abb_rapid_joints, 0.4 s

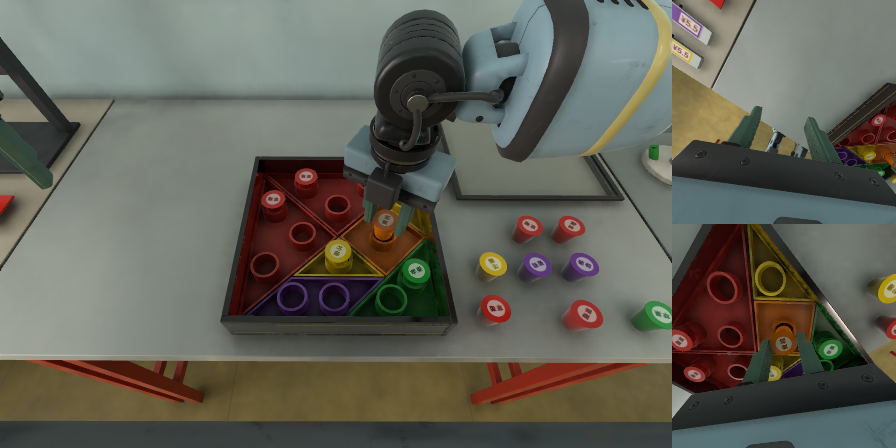R joints 128 25 -94 107 -86 87 -68, 466 -67 69, 0 0 -100, -51 -86 0, 34. L joints 154 69 -105 117 -73 98 -107, 429 342 177, 0 -1 -100, 42 -91 1, 60. Torso joints 331. Base. Head 0 55. Camera 211 0 420, 58 0 -82, 0 -100 0
T_ROB_R: MoveAbsJ [127.6,25.1,-94.0,106.6,-85.8,86.9,-68.3], vmax, fine, tool0;
T_ROB_R: g_MoveTo 34.4;
T_ROB_L: MoveAbsJ [154.0,68.5,-104.9,117.3,-72.7,97.7,-106.9], vmax, fine, tool0;
T_ROB_L: g_MoveTo 60.1;
Set_torso [330.7];
Set_base [0.0,0.0,0.0];
Set_head [0.1,54.9];

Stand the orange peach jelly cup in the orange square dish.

T_ROB_R: MoveAbsJ [125.7,25.0,-95.2,106.6,-88.1,85.4,-68.2], vmax, fine, tool0;
T_ROB_R: g_MoveTo 32.3;
Set_head [0.0,54.8];
